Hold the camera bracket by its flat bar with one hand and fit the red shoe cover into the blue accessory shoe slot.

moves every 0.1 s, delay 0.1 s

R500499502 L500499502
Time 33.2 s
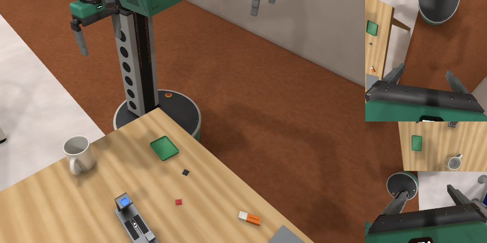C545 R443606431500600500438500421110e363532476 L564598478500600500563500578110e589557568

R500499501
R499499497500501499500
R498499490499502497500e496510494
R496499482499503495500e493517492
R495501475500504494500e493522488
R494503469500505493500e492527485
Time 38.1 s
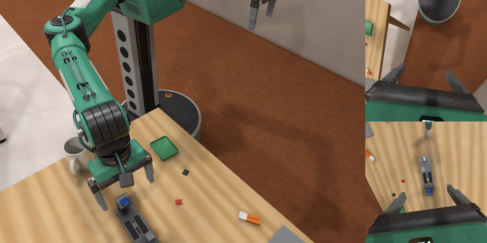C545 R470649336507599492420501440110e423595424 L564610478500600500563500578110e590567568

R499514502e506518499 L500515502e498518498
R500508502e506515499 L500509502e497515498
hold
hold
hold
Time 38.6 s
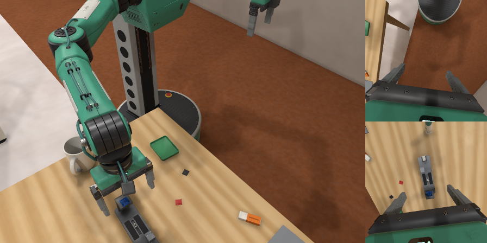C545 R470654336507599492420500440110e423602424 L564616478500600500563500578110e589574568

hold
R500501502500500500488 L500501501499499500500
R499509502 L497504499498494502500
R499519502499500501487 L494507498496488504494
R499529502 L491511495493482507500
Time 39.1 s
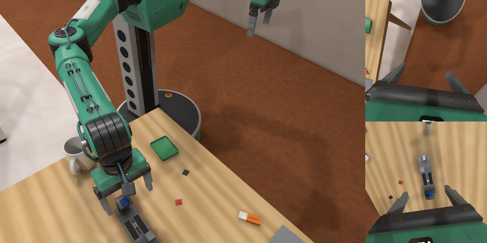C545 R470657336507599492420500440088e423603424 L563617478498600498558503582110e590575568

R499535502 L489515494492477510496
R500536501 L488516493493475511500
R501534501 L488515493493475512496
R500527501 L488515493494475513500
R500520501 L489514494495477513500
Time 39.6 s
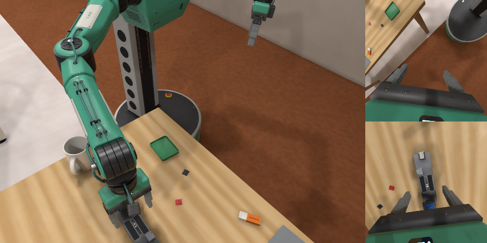C545 R470676336506599492420500440085e424611424 L557625473484597481515522596096e594582572

R500509502 L493508497496486508500
R500502502 L498503500498495503500
R499498502
hold
hold
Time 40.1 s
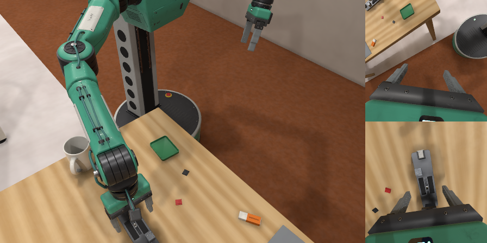C545 R470680336506599491420500439085e425613424 L555628471478594473496526596096e597587574

hold
L500498503
hold
R500498502
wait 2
R501508499499500499496
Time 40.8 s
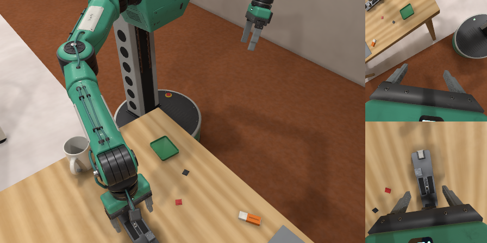C545 R470680336506599491420500439085e425613424 L555628472478594473496526596096e597587575

R503518496499500499493
R503520496
R503517497499500499497
R501512500
R499508502499500500497
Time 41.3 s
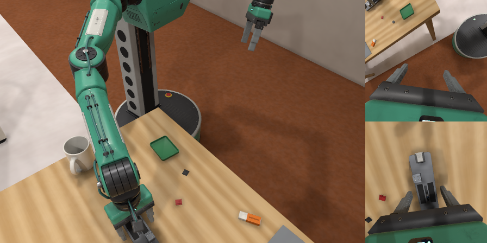C545 R472689333508599491420500439075e432618424 L555628472478594474496526596096e597587575

R500506502
R501505502
R501503502
hold
hold
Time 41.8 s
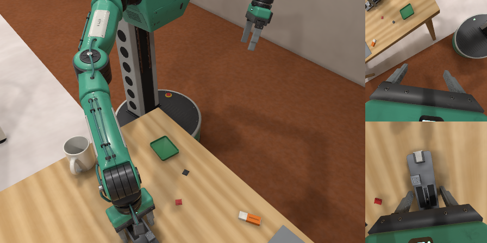C545 R472693333507599490420500439072e434620424 L555628472478594473496526596096e597587575

R499499502500500500460
R499499503500500500460
R499499503500500500460
hold
hold
hold
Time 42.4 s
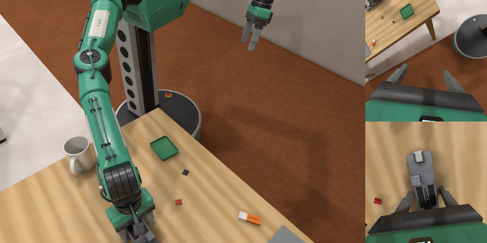C545 R471693333507599490420500439061e434620424 L555628472478594474496526596096e597587575

R501499503500500500460
R501499503500500500490
R501498503500500500490
R501495503500500500490
R501490503
R500483503e502491499
R499478503
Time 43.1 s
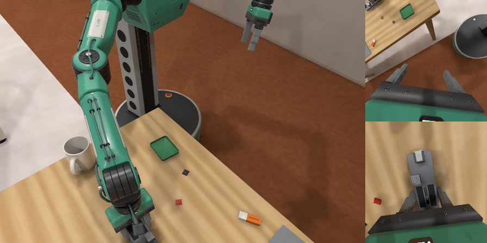C545 R472692333507599490420500439056e433620424 L555628471478594474496526596096e597587575

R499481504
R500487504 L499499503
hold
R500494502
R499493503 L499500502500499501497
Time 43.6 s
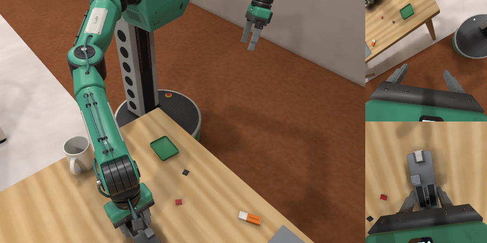C545 R472687333507599490420500439056e431616424 L555628472478594474496526596096e597587575

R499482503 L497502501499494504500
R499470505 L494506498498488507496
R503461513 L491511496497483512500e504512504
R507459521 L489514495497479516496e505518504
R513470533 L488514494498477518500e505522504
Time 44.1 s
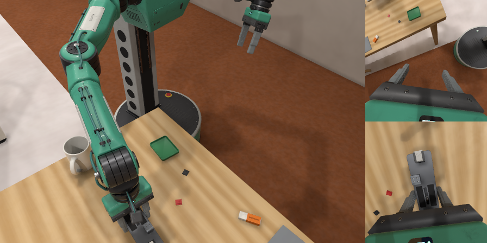C545 R472678335507599490420500440056e425612424 L552632470473591468477527594089e599590576

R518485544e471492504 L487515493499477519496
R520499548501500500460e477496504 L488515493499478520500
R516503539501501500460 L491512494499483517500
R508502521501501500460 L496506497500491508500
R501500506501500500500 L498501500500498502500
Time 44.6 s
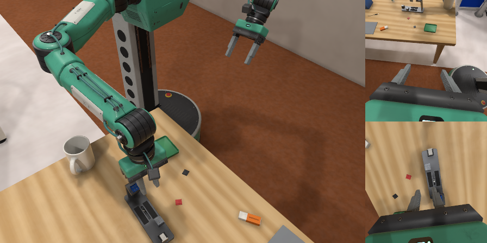C545 R480670355508599489420500440019e409607426 L547639466460578452436513575081e601600580

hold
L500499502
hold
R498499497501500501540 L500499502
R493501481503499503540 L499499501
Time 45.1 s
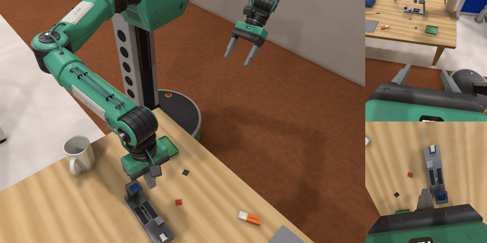C545 R481671356508599490420500440000e409607426 L546640465459577451434512574081e601601580

R490507470505499504540
R492519476505499503540
R494524487503499502535
R496515496
hold
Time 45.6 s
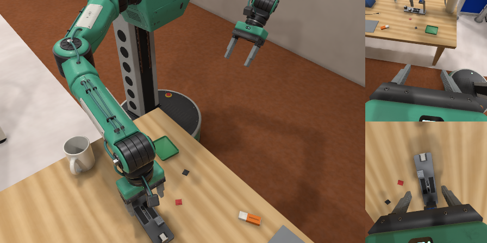C545 R477678345502600498421501439085e424611424 L546640465459577451434512574081e601601580

hold
R500498501
hold
hold
hold
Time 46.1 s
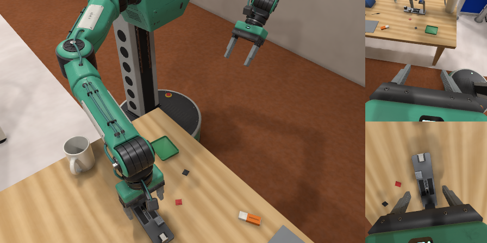C545 R477679344502600497421500439085e425612424 L546640465459577451434512574081e601601580

hold
hold
R500497501
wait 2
R499510502500501500496
R499520502499501500492
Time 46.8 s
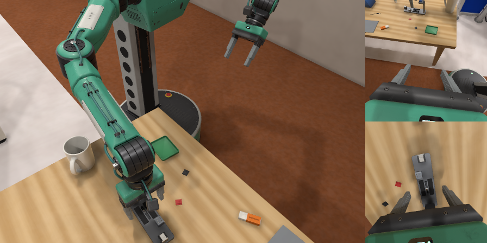C545 R477679344502600497421500439085e425612424 L546640465459577451434512574081e601601580

R499524502
R499521502
R499515502 L500499502
R500508502500500500495
R500506502
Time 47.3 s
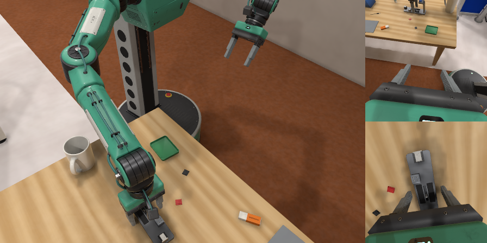C545 R476691344502600497420500440077e426617424 L546640465459577451434512574081e601601580

R500506502
hold
R499500501
R499500501500500500460
R500500502500500500460
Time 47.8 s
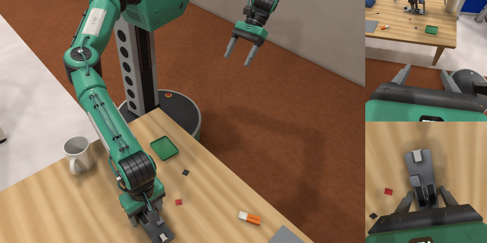C545 R476693344502600497420500440072e427618424 L546640465459577451434512574081e601601580

R499500502500500500460
R499500502500500500490
R499499502500500500490
R500496502500500500490
R500492502e503495500
R500484502
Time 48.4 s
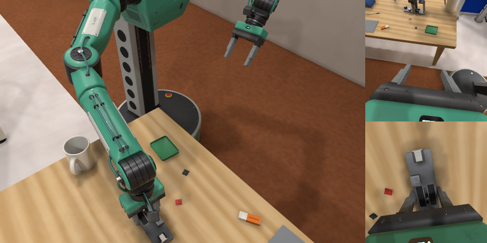C545 R476693344502600497420500440056e427618424 L546640465459577451434512574081e601601580

R500478502
R500482503
R500487503
hold
hold
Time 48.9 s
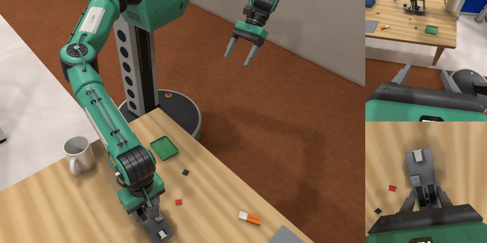C545 R476688345502600497420500440056e425615424 L546640465459577451434512574081e601601580

R499486502 L497503500500495505464
R499476502 L494506498500490511500
R500467504 L491510497501486516500
R502463508 L489512496502484520500
R506468517 L489513494502483522500
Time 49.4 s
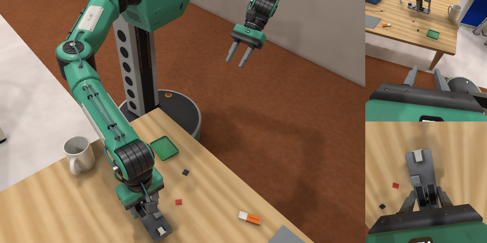C545 R476681345502600497420500440056e423612424 L544643463455572446424501565045e602606581

R510478526 L489513494503483523500
R513487533e486494501 L488514495503484524500
R514491535e486495503 L488514495503486524500
R514493536e489497502 L489513495504487524500
R515494536e493499501 L489512494505487525500
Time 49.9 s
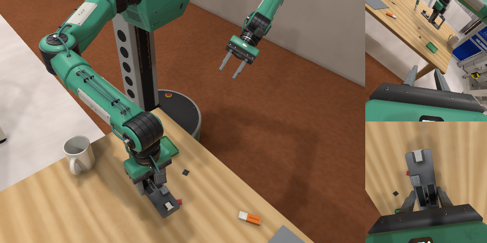C545 R481672358502600496420499440056e413608425 L538651459446553435416462539045e601620583

R515494535501501500500e494500502 L488512494505488526500
R515494536e496499501 L488513495505490526500
R514494536 L489513495505491526500
R515494536 L490513495505492526500
R515495535 L489513496506493527500
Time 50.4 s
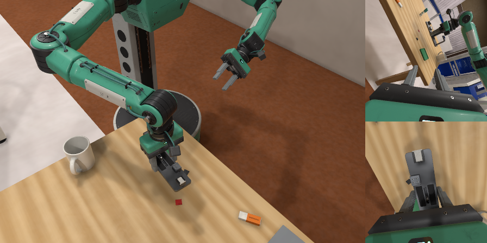C545 R489671376502600497419500441056e408607426 L532658455439531427439423517045e596639584

R515495535 L489513496506494527500
R514494535500500500500 L489512495506496527500
R514493536 L490512495506497527500
R515494536e507499498 L492510497505498523500
R515494535500501500500e507498498 L493507497503499516500
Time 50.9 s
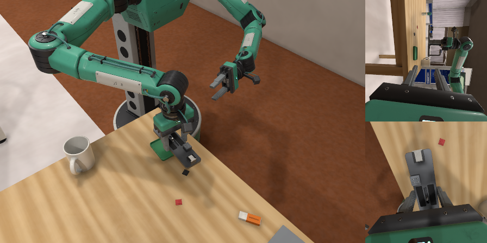C545 R496670395502600497419500441056e407607427 L527666451436508423485401503045e583663585

R515494535e510497497 L491503493502499509500
R514494534 L487500488
R512494529 L482498482
R509495522 L478498477
R504495513 L476498474
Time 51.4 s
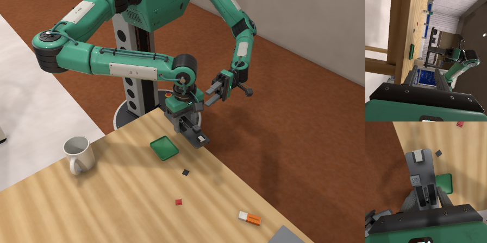C545 R504669412503600497419500442056e410607426 L521668445436500423501400500045e574670579

L477499475
L481499480
L486498486
L493498493
hold
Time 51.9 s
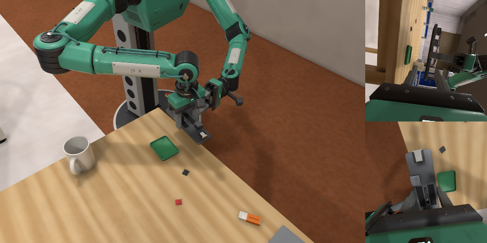C545 R505669415503600497419500442056e411607426 L510668432436500423500400500045e564668566

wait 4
L499498502
hold
hold
L500498502
hold
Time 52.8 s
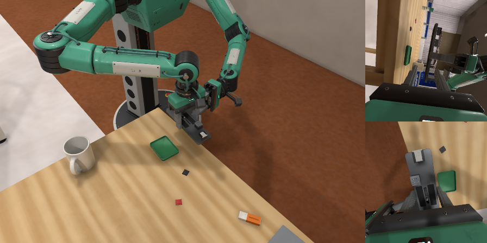C545 R505669415503600497419500442056e411607426 L510668431437500423500400500045e564668566

hold
L494495497499500500497
L489493491499500499494
L486492489
L487494489
L487495488
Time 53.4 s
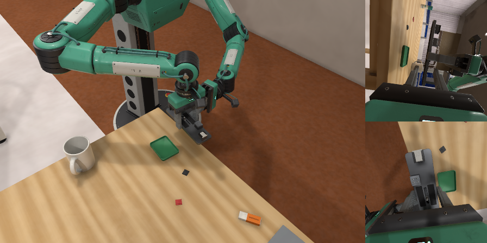C545 R505669415503600497419500442056e411607426 L505666427436500423500400500039e562666562

L488497488500500499495
L487498488
L488499488500500500496
L491499492
L495498496
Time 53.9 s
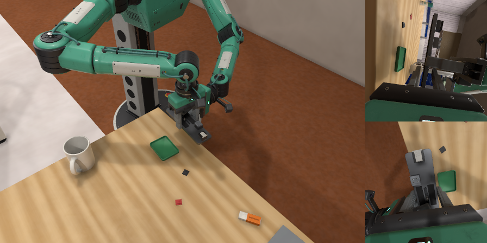C545 R505669415503600497419500442056e411607426 L499665419436501423499400500030e554664554

hold
hold
L500499502499500500470
hold
L499499502
